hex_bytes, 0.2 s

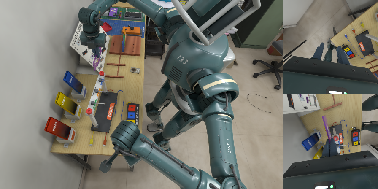R -199 602 626, 0 100 -1, 100 0 -9, 2. L -14 612 131, 2 100 -1, -58 2 82, 42. Base. Camera 906, 5 84 54, 100 -6 0

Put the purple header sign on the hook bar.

57C81D6FD7F47E7821FFF8008008008008008009EC800800800
